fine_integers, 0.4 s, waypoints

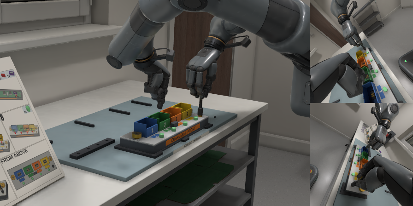R 433 -85 117, -2 0 -100, 33 94 0, 6, tips 17 36 124, 24 58 125, 6 58 125, -13 40 67. L 477 119 121, 0 0 -100, -9 100 0, 0, tips 24 -44 81, 23 -47 124, 6 -44 75, -13 -40 67. Base. Camera -139 1297 476, 45 -85 -26, -88 -48 4
43339,-8496,11655,-5213,-30824,24,567,1653,3607,12396,2449,5822,12502,560,5827,12472,-1313,4049,6674,47650,11868,12146,1350,-31364,60,0,2389,-4405,8061,2348,-4713,12378,560,-4408,7513,-1307,-3994,6716,0,0,0

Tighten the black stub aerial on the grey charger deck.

43381,-8661,11859,566,-31359,28,1672,1657,3125,12395,2538,6300,12507,560,6345,12390,-1313,4047,6729,47668,11815,12121,1353,-31371,55,0,2403,-4434,8003,2362,-4648,12340,560,-4407,7503,-1331,-3959,6757,-6,0,-7
